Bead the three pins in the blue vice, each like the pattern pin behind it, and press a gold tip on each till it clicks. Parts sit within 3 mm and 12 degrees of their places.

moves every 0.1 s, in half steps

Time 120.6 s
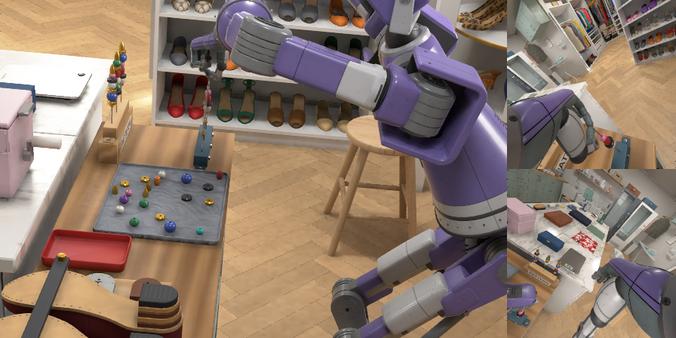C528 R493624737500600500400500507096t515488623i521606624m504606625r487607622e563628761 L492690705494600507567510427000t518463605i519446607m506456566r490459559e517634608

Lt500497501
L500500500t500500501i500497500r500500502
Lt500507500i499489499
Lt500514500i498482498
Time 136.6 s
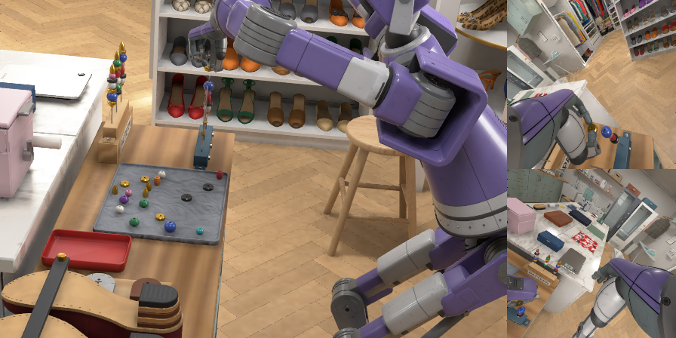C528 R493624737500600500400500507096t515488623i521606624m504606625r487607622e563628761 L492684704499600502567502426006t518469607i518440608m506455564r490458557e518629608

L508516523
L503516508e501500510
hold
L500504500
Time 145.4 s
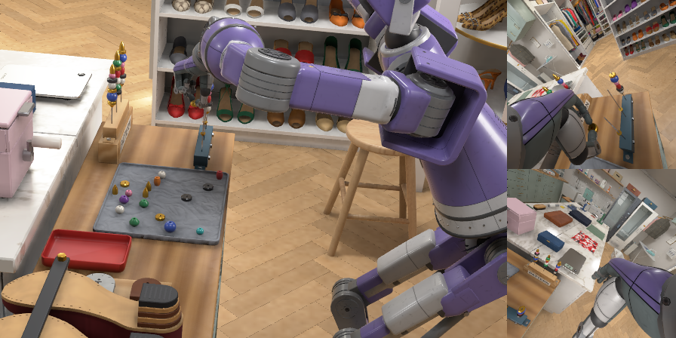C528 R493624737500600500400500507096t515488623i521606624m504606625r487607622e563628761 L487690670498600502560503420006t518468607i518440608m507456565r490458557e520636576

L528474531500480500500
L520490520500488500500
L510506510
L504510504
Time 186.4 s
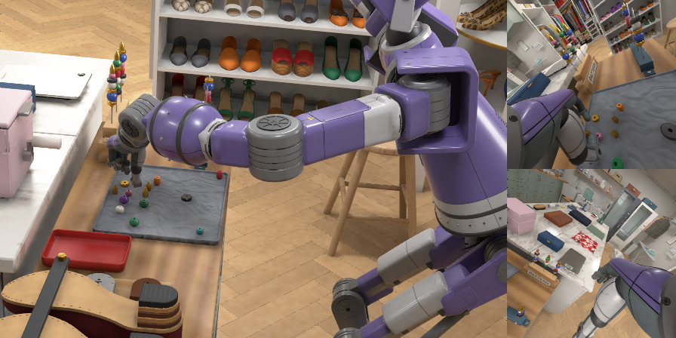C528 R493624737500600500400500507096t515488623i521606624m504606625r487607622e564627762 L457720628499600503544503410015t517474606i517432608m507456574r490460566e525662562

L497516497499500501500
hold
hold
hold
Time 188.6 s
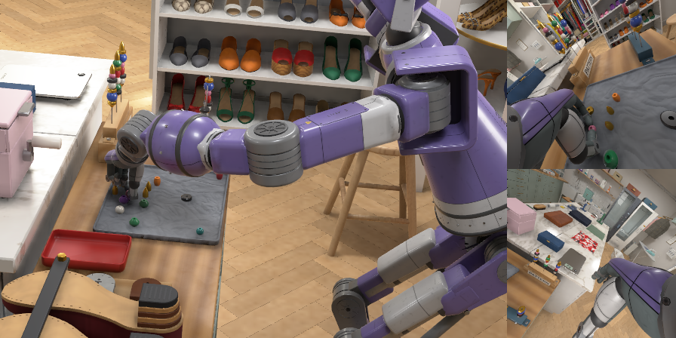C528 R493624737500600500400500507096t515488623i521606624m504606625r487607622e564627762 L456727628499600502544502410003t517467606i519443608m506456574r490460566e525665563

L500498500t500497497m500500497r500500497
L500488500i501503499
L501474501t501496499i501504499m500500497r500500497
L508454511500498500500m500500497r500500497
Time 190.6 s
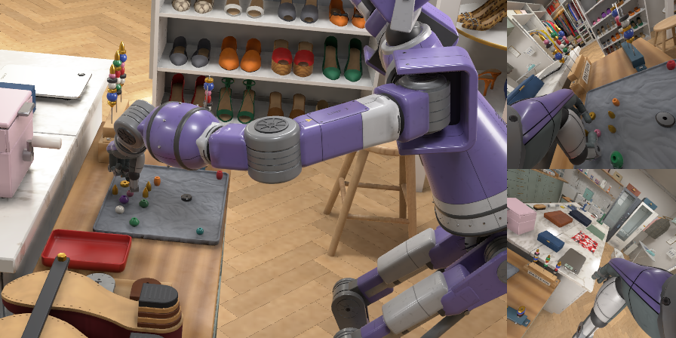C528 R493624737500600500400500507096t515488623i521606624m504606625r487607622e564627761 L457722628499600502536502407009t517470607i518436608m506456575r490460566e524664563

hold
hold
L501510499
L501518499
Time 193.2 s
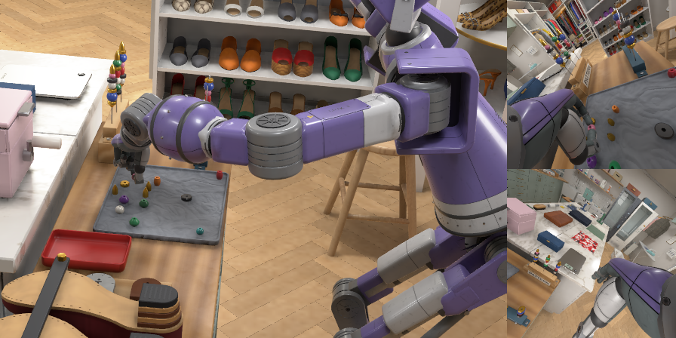C528 R493624737500600500400500507096t515488623i521606624m504606625r487607622e564627761 L460717631499600502539503408002t518466606i518442608m506456568r490459560e525660562

L551440568500484500500
L554444574499482499500
L554446574501482499500m500499498r500499499e492448514
L555446575501482499500e490450521
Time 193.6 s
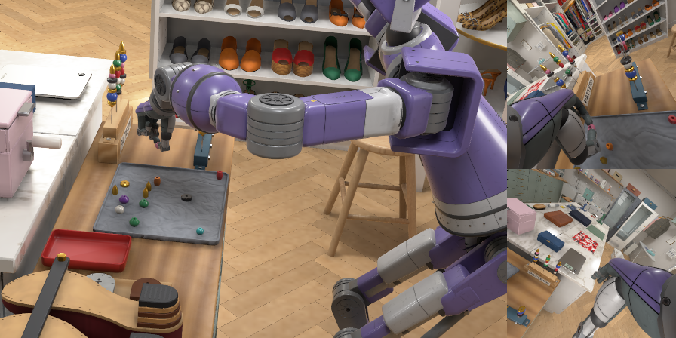C528 R493624737500600500400500507096t515488623i521606624m504606625r487607622e564627761 L471705646498600502550502413002t518466606i518442608m506456565r490458558e524650563

L557446576501480499500e486454534
L555448575501480499500
L552448572500482500500
L551448571500484500500
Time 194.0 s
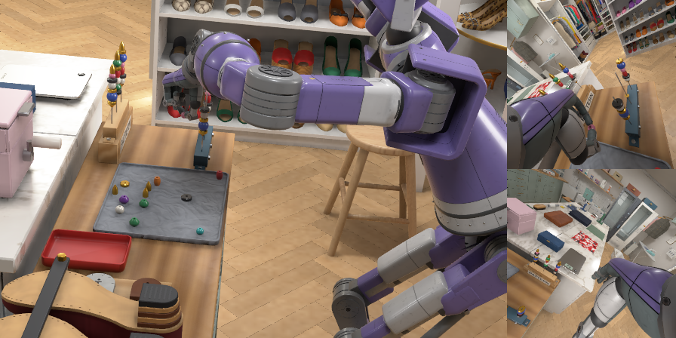C528 R493624737500600500400500507096t515488623i521606624m504606625r487607622e564627762 L482694662498600502561502421003t518466606i518442608m506455564r490458558e521641570

L548456565500486500500
L541470555501490499500e492468545
L528484540501494499500e494478534
L516502521
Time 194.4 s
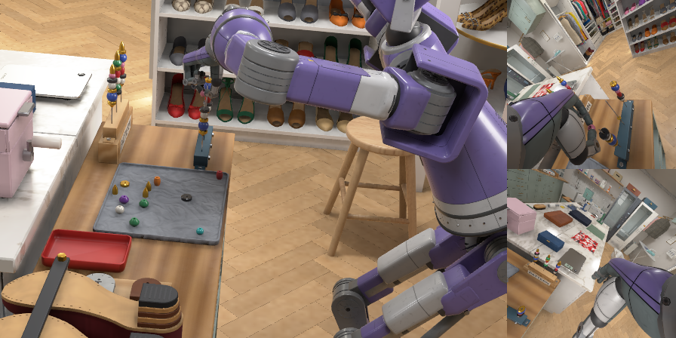C528 R493624737500600500400500507096t515488623i521606624m504606625r487607622e564628761 L491687674498600502567503426003t518466606i518442608m506455564r490458558e519635580

L504510507
L501510501
hold
L500502500
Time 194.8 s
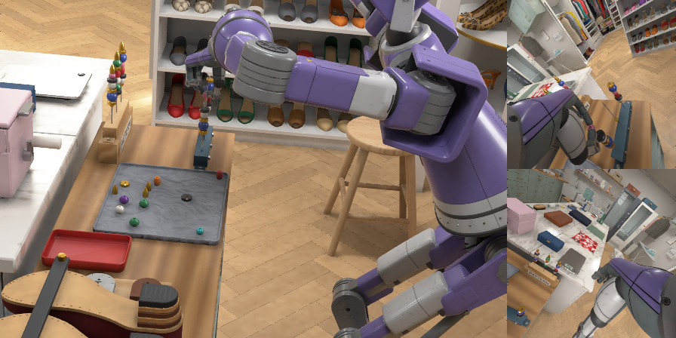C528 R493624737500600500400500507096t515488623i521606624m504606625r487607622e564627761 L492689675498600502567503426003t518466606i518442608m506455564r490458558e518636581

hold
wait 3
L499502499
L497504497
L499506499
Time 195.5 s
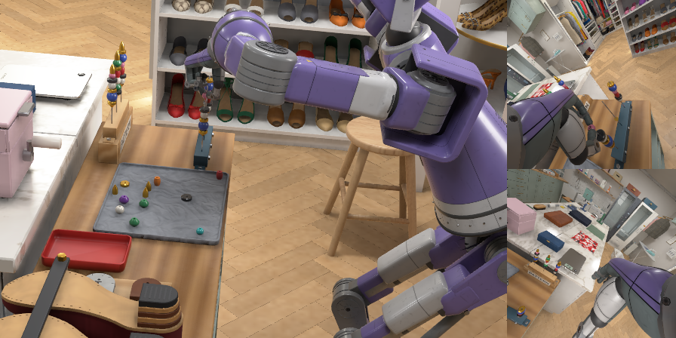C528 R493624737500600500400500507096t515488623i521606624m504606625r487607622e564627761 L491689674498600502567503426003t518466606i518442608m506455564r490458558e518636580

L500506500
L500506500
L500506500
L500508500
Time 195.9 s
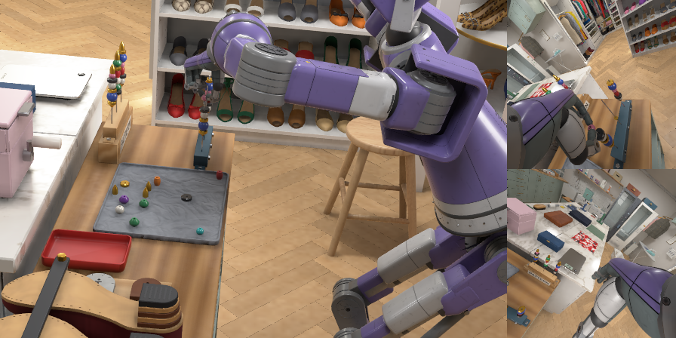C528 R493624737500600500400500507096t515488623i521606624m504606625r487607622e564627761 L491691674498600502567503426003t518466606i518442608m506455564r490458558e518637580

L500508500
L500508500
L500508500
L500508500
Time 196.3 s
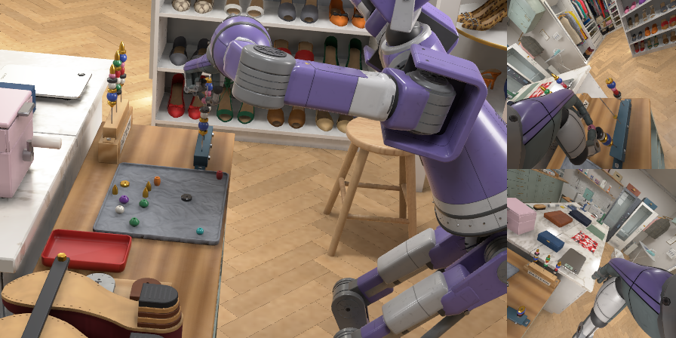C528 R493624737500600500400500507096t515488623i521606624m504606625r487607622e564627761 L491692674498600502567503426003t518466606i518442608m506455564r490458558e518638580

L500510500t499498499i501505497
L500510500
L500506500
L500502500
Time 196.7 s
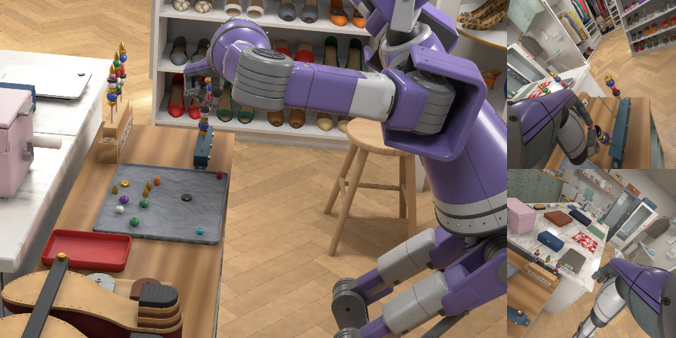C528 R493624737500600500400500507096t515488623i521606624m504606625r487607622e564627761 L491694674498600502567503426003t517467607i518443608m506455564r490458558e518639580

hold
hold
L500498500t500498499i501502499
L500492497t501500500i500501500
L499484487t500501500i500499500
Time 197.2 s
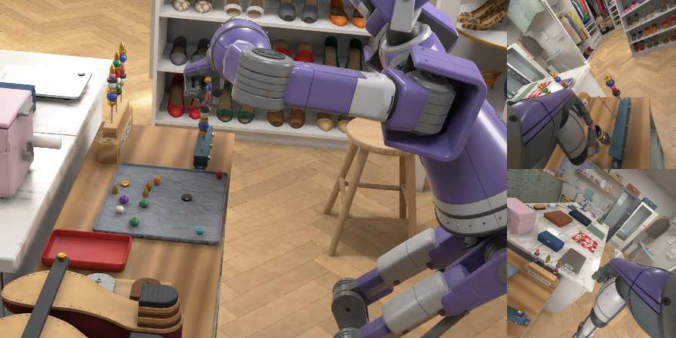C528 R493624737500600500400500507096t515488623i521606624m504606625r487607622e564627761 L491694674498600502567503426003t518467607i519442608m506455564r490458558e518639580

L499482473t500502500i500498500
L496502448t500503500i500498499
L493528428t500505500i499494499m500501502r500501502e521510436
L492546421t499508501i498491500m500501505r500501505e524520431
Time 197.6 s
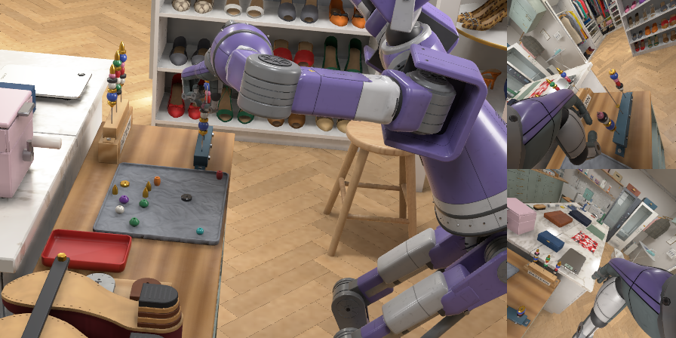C528 R493624737500600500400500507096t515488623i521606624m504606625r487607622e564627762 L490694664498600502567503426008t518470607i518439608m506456565r490458558e521639571

L492548421t499505500m500501507r500501505
L493552419497502500500m500500506r500501505
L492552418m500500505
L492550421500502500500r500501502
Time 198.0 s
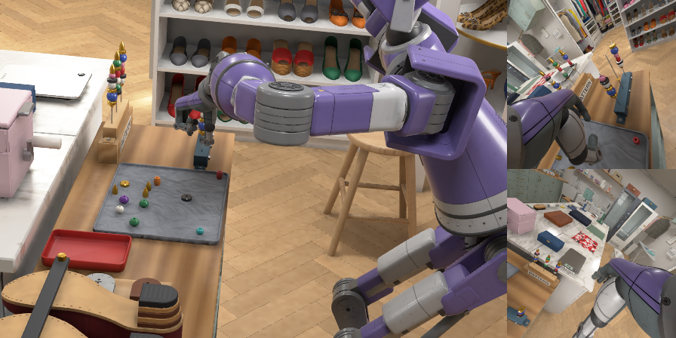C528 R493624737500600500400500507096t515488623i521606624m504606625r487607622e564627761 L488705647498600501567502425016t517475607i517432608m506456572r490460564e527646557

L493550422r500500501e540522443
L493554425r500500501e538518451
L492550435
L493544453
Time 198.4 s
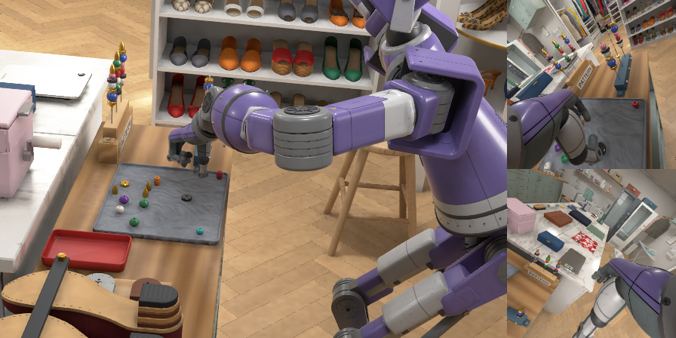C528 R493624737500600500400500507096t515488623i521606624m504606625r487607622e564627761 L487715632498600502566503425016t517475607i517432608m506457574r490460566e535650547

L497540472
L500526489
L500516497
hold
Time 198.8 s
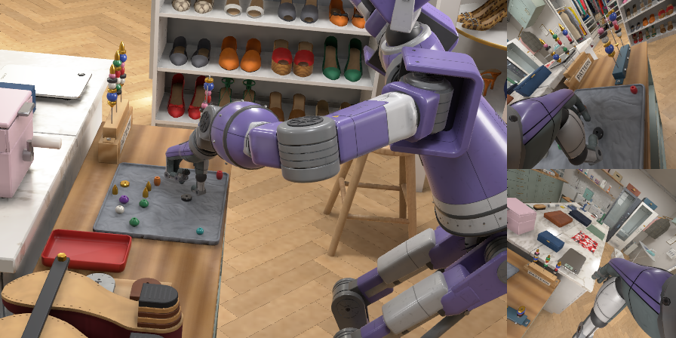C528 R493624737500600500400500507096t515488623i521606624m504606625r487607622e564628761 L487722628498600502566503425016t517475607i517432608m506457574r490460566e537653545

hold
L500500500
hold
L500502500
L499510501
L499520501500502500500
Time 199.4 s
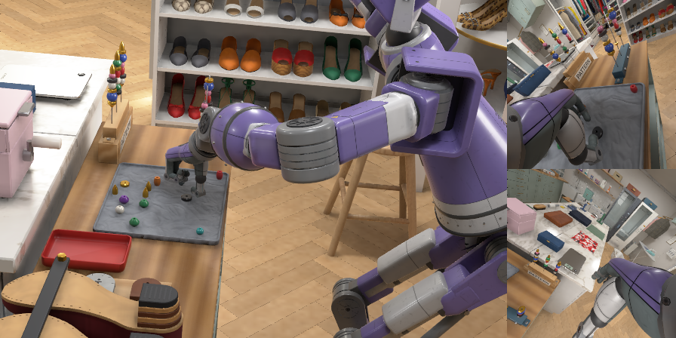C528 R493624737500600500400500507096t515488623i521606624m504606625r487607622e564627761 L486723628498600501566502425016t517475607i517432608m506457574r490460566e537654545

L499524501
L499522501
L500518500
L500512500
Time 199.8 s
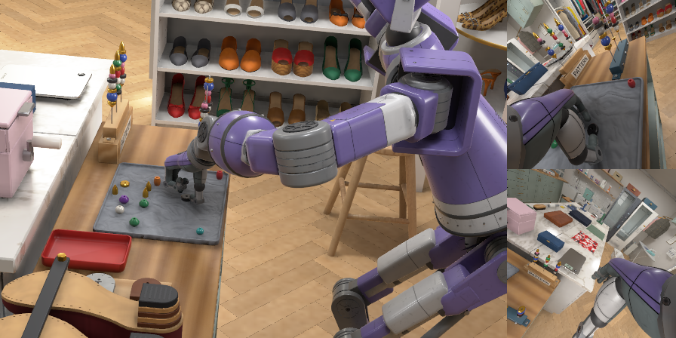C528 R493624737500600500400500507096t515488623i521606624m504606625r487607622e564627761 L486727628498600501565502424016t517475607i517432608m506457574r490460566e536656546

L500506500
hold
hold
Lt501497500i501503500
Lt501495500i501506500
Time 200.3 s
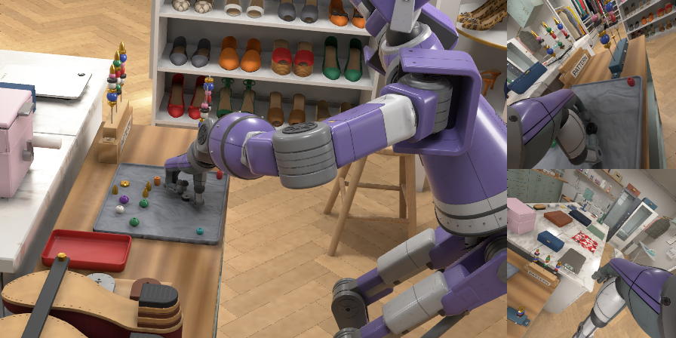C528 R493624737500600500400500507096t515488623i521606624m504606625r487607622e564627761 L486728628498600502566502424015t517475607i517432608m506457574r490460566e536657546

hold
Lt500497500i500506500
Li501506500
Lt500501499i501502498
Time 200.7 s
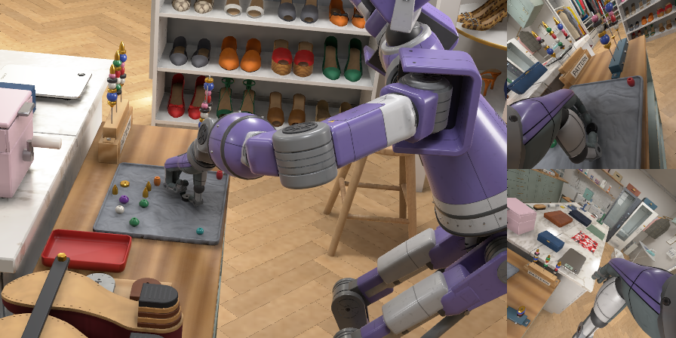C528 R493624737500600500400500507096t515488623i521606624m504606625r487607622e564627761 L486728628498600502565503424009t517471607i518438609m506457574r490460566e536657546

Lt500498498i501503497m500500497r500500497
hold
L500498500t501495498i500504499m500500497r500500497
L500488500m500500497r500500497
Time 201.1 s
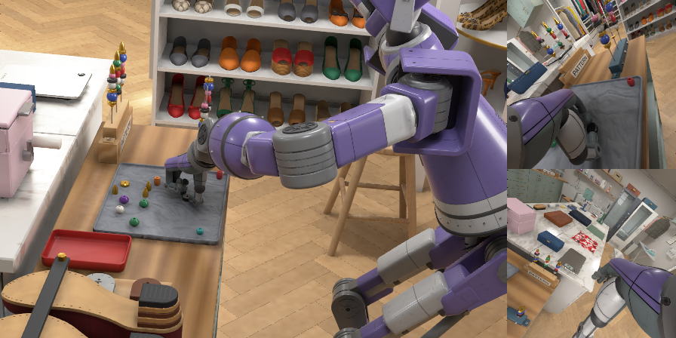C528 R493624737500600500400500507096t515488623i521606624m504606625r487607622e564628761 L486728628498600501566502424008t518471606i518438607m506457571r490460563e536657546

L500474503t500497498m500500497
L500452511m500500497r500500497
L501436524e492466508
L504428544501500499500m500500497r500499498e480462523
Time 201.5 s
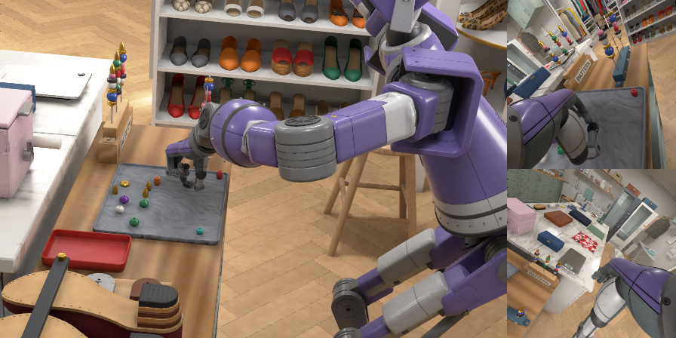C528 R493624736500600500400500507096t515488623i521606624m504606625r487607622e564627761 L486719631498600502566503425007t518470606i518438608m506456567r490460559e536652546

L506422559e473460533
L507424569
L506424574500498500500m500499499r500499499
L507428575
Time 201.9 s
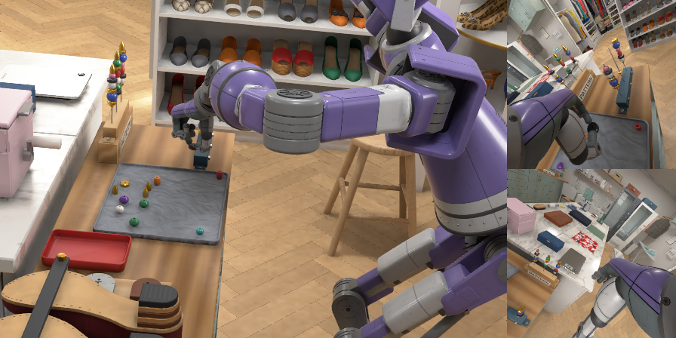C528 R493624737500600500400500507096t515488623i521606624m504606625r487607622e564627762 L488703644499600502566503425008t518470606i518438608m507456565r490459558e529644555

L507426575
L508430574e473456561
L507436575500498500500e476452566
L507448583
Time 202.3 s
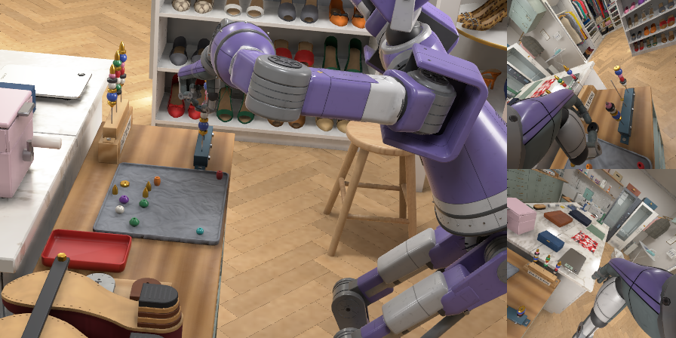C528 R493624737500600500400500507096t515488623i521606624m504606625r487607622e564627762 L489688660499600502567502426008t518470606i518438608m506456564r490458558e523635568

L507460595
L510480598
L510492598e482488589
L507504581501498501500e487496578
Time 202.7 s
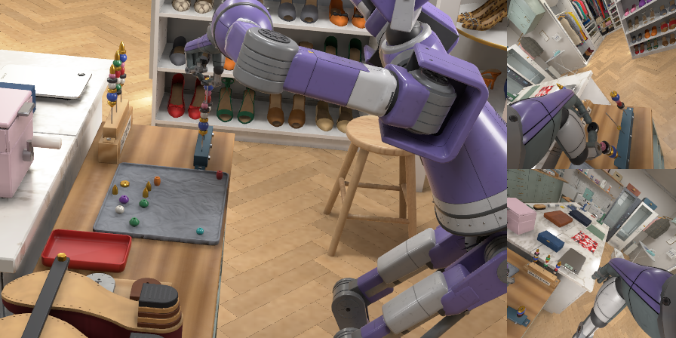C528 R493624737500600500400500507096t515488623i521606624m504606625r487607622e564627762 L491682681499600502567502426008t518470606i518438608m506455564r490458558e518632587

L507510561e492504559
L504516535e496506530
L501516516
L499512504
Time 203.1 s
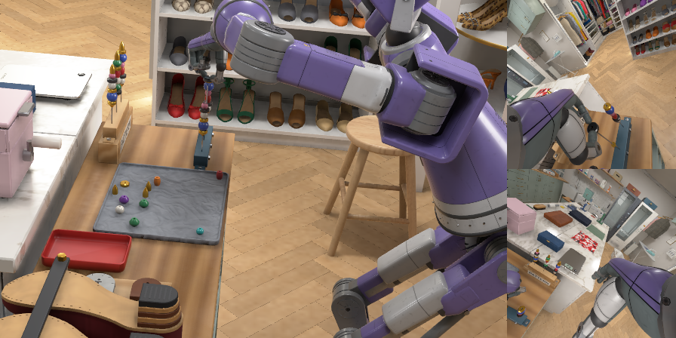C528 R493624737500600500400500507096t515488623i521606624m504606625r487607622e564627761 L492685690498600502568503426008t518470606i518438608m506455564r490458558e517632595

L500506500
L499504499
hold
hold
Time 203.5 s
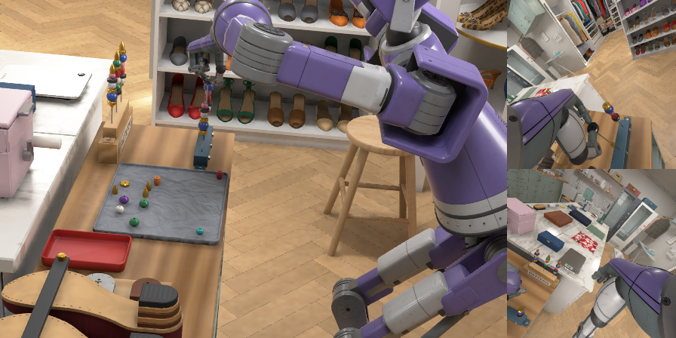C528 R493624737500600500400500507096t515488623i521606624m504606625r487607622e564627761 L492686690498600502568503426008t518470606i518438608m506455564r490458558e517633595

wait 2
L499502499
L497504497
L499506499
L500508500
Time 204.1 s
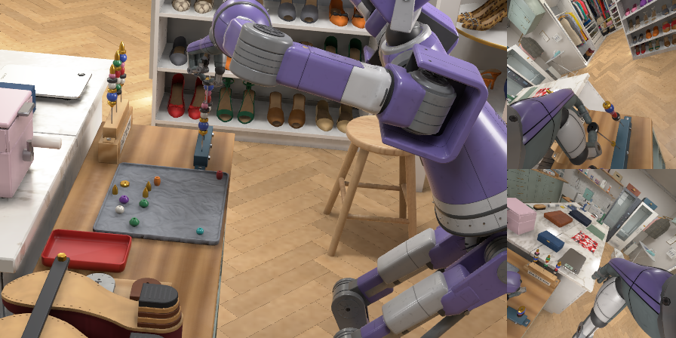C528 R493624737500600500400500507096t515488623i521606624m504606625r487607622e564627761 L491687689498600502568503426008t518470606i518438608m506455564r490458558e517633595

L500508500
L500508500
L500506500
L500508500
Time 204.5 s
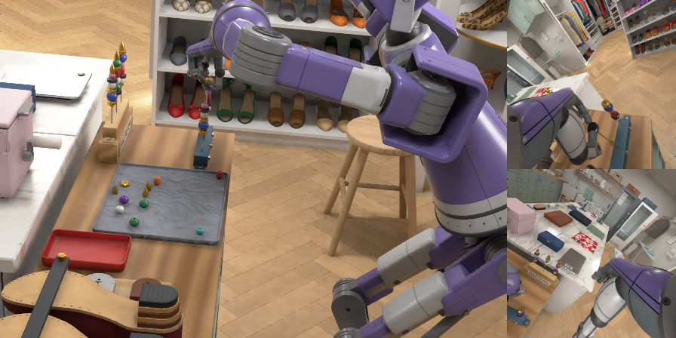C528 R493624737500600500400500507096t515488623i521606624m504606625r487607622e564627761 L492688689498600502568503426008t518470606i518438608m506455564r490458558e516634595

L500510500
L500512500
L500512500
L500510500
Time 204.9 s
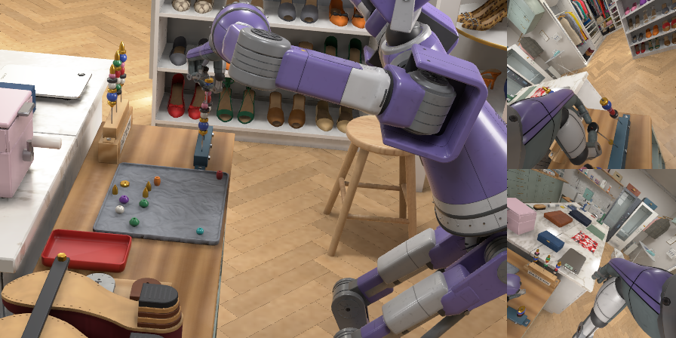C528 R493624737500600500400500507096t515488623i521606624m504606625r487607622e564627761 L492691689498600502568503426008t518470606i518438608m506455564r490458558e516636595

L500510500
L500510500t498498499i501506497
L500512500
L500512500
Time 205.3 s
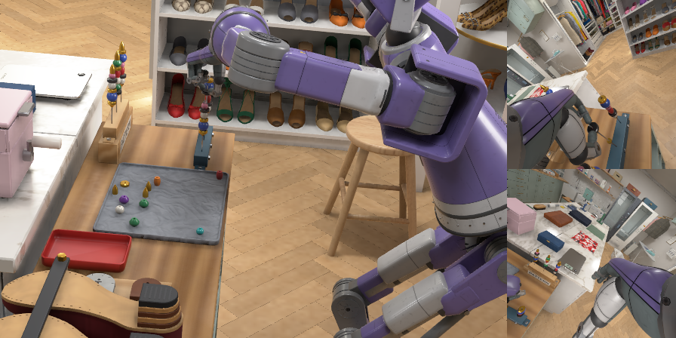C528 R493624737500600500400500507096t515488623i521606624m504606625r487607622e564627761 L492693689498600502568503426008t517470607i518438608m506455564r490458558e516637595

L500510500
L500510500
L500512500
L500512500
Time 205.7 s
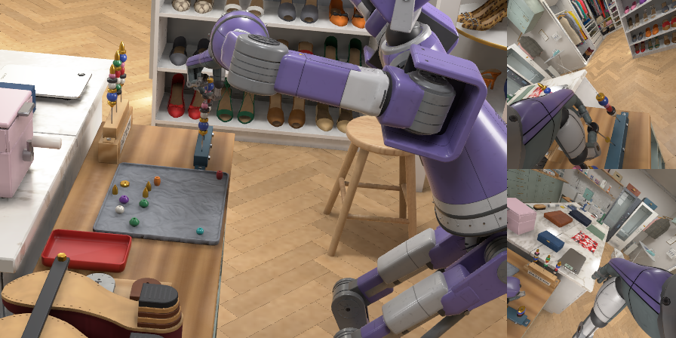C528 R493624737500600500400500507096t515488623i521606624m504606625r487607622e564627761 L492695689498600502568503426008t517470607i518438608m506455564r490458558e516638595

L500512500
L500510500
L500510500
L500510500
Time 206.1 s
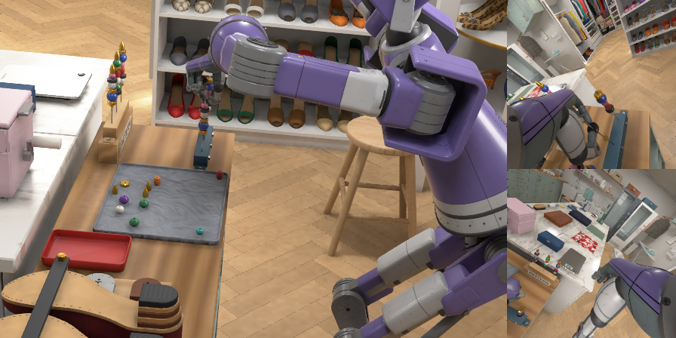C528 R493624737500600500400500507096t515488623i521606624m504606625r487607622e564627761 L492698689498600502568503426008t517470607i518438608m506455564r490458558e515640595

L500512500e500500500
L500512500
L500510500
L501512499
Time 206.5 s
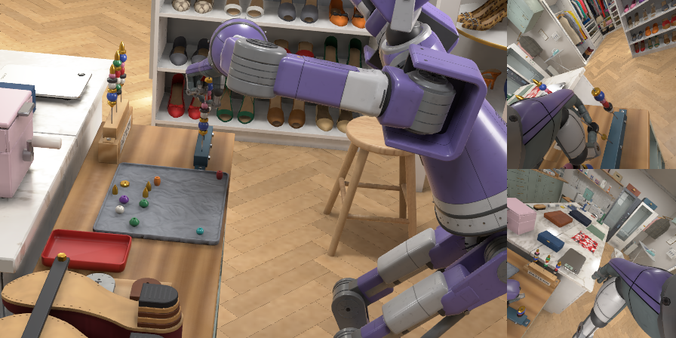C528 R493624737500600500400500507096t515488623i521606624m504606625r487607622e564627761 L492700689498600502568503426008t517470607i518438608m506455564r490458558e515640596

L500512500
L500510500
L500510500
L500508500
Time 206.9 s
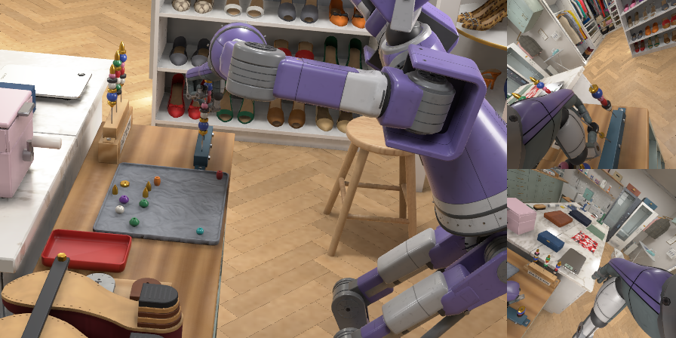C528 R493624737500600500400500507096t515488623i521606624m504606625r487607622e564627762 L492702689498600502568503426008t517470607i518438608m506455564r490458558e515642596

hold
hold
hold
L500498500t500499499i500503499
L500492500t501500500i500501500
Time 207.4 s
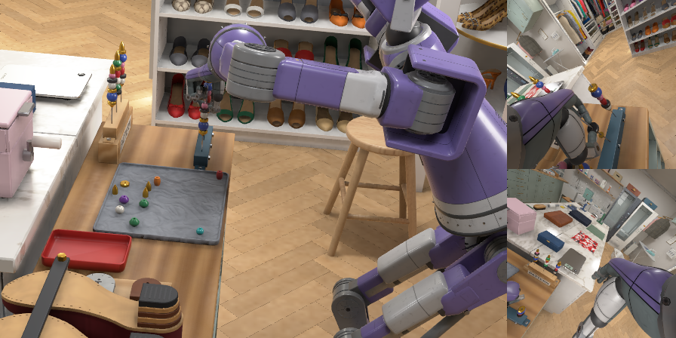C528 R493624737500600500400500507096t515488623i521606624m504606625r487607622e564627762 L492703689498600502568503426008t517470607i518438608m506455564r490458558e515642596

L500474500t500501500i500499500
L499454499t500502500i500498500
L489434486t499503500i499497500e507464487
L476424473t499504500i499494500m500501504r500501504e510460473
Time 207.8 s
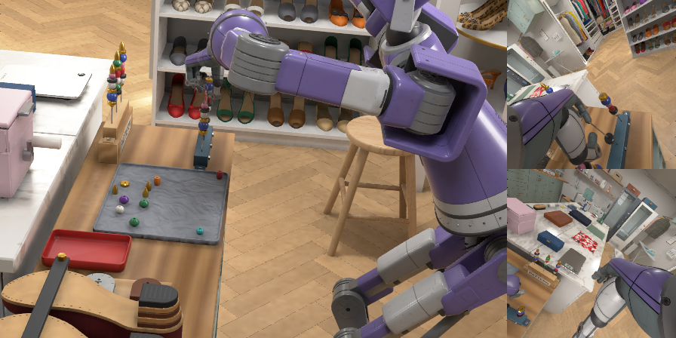C528 R493624737500600500400500507096t515488623i521606624m504606625r487607622e564627761 L490692688498600502568503426012t517472607i517436608m506456565r490458558e516637594

L455442449t500503500m500500506r500501505e510476456
L436468428i500497499m500500506r500501506e510494442
L429496412499502499500m500500505r500501504e510514434
L436516408m500501504r500501503e511524432
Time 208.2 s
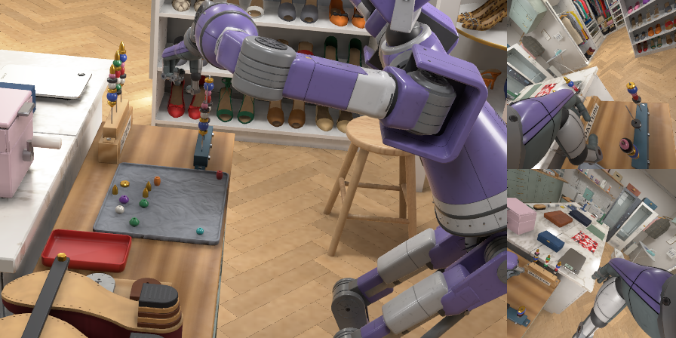C528 R493624737500600500400500507096t515488623i521606624m504606625r487607622e564628761 L478686672499600502567502426016t517475607i517432608m506456572r490460564e518635583

L452534404e514530429
L466546401500500500500r500500501e518530428
L477556401e523534429
L482558405500502500500e528532429
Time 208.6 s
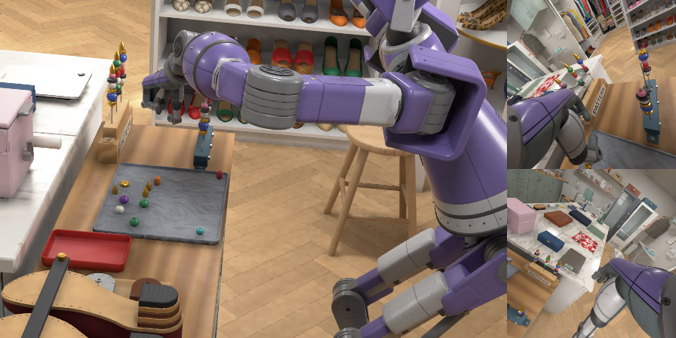C528 R493624737500600500400500507096t515488623i521606624m504606625r487607622e564627762 L471696651499600502567502425015t517475607i517432607m506457574r490460566e522642568

L483560404
L484558405
L484558402
L486558407500502500500
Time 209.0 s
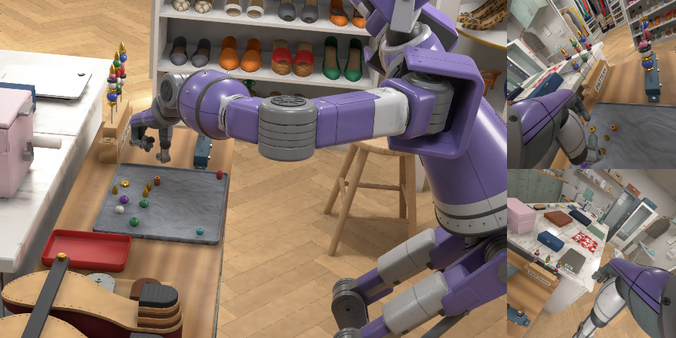C528 R493624737500600500400500507096t515488623i521606624m504606625r487607622e564628761 L467709631499600502566502425015t517475607i517432607m506457574r490460566e528650555

L487556417e528526463
L489552432e521520473
L492544455
L496538473
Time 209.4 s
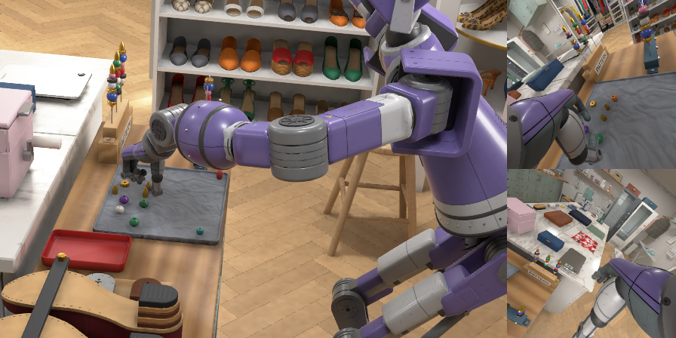C528 R493624737500600500400500507096t515488623i521606624m504606625r487607622e564628761 L465719618499600502565503424015t517475607i517432607m506457574r490460566e533655549

L496524487
L500516497
L501508501
hold
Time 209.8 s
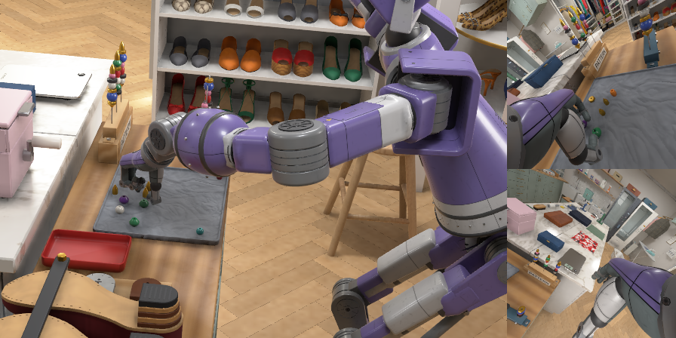C528 R493624737500600500400500507096t515488623i521606624m504606625r487607622e564628761 L465722617499600502565502424015t517475607i517432607m506457574r490460566e534657549

hold
hold
L500506500t500498499i500501500
L500512500t500495498i500503499m500500498r500500498
L500516500t500499499i500501500m500499500r500500501
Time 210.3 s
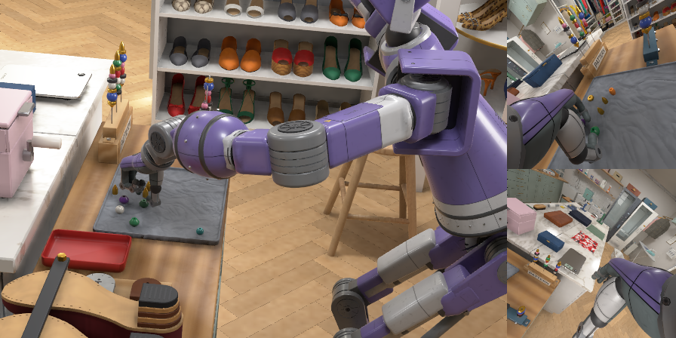C528 R493624737500600500400500507096t515488623i521606624m504606625r487607622e564628761 L465724617499600502565502424012t517472606i517433607m507457573r490460565e534657549

L500516500t500497499i500503499m500500499r500500499
L500514500499500501500t500502501i500499501m500500501r500500501
L500512500
Lt500502501
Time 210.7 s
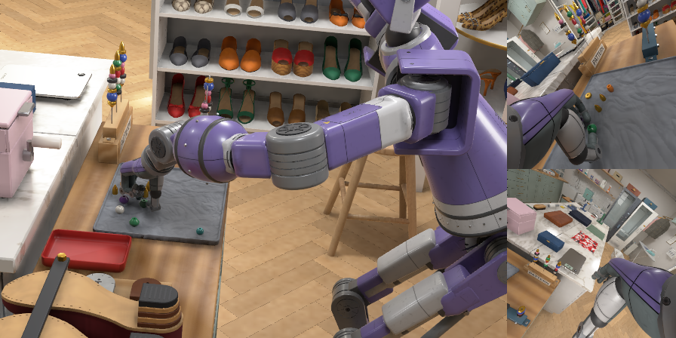C528 R493624737500600500400500507096t515488623i521606624m504606625r487607622e564628761 L465727617498600502565502424013t517473606i517433608m507457574r490460566e533659549

hold
hold
Lt500495500i500505500
hold
Li501505500
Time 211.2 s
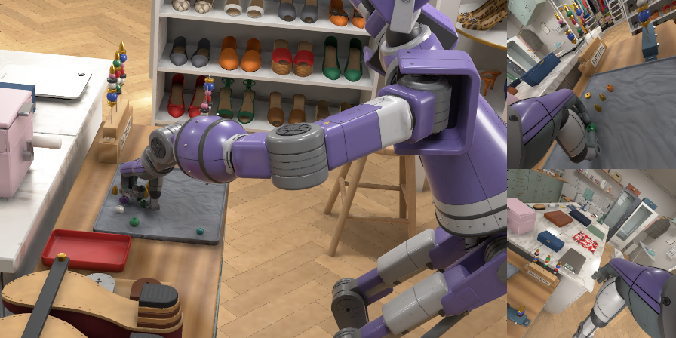C528 R493624737500600500400500507096t515488623i521606624m504606625r487607622e564628761 L465727617498600502565502424007t517469607i518437608m507457574r490460566e533659549

Li501505500
Li501505500
Lt501502499i500501499
Lt501499498i500502498m500500499r500500499
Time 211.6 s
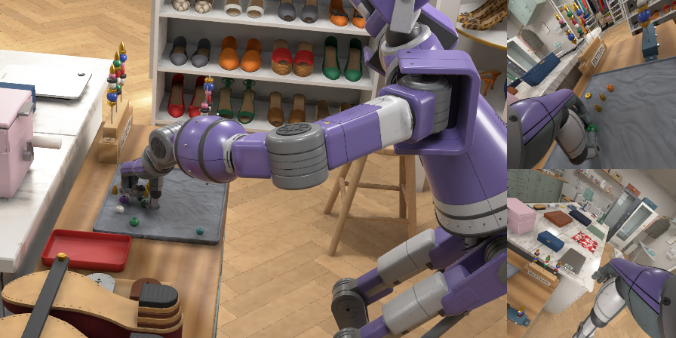C528 R493624737500600500400500507096t515488623i521606624m504606625r487607622e564628761 L465727617498600502565502424006t517470606i518440608m507457574r490460566e533659549

Lt501497498i500502498m500500497r500500497
L500494500t500496499i500504499
L500482500m500500497r500500497
L503464508i501505498m500500497r500500497
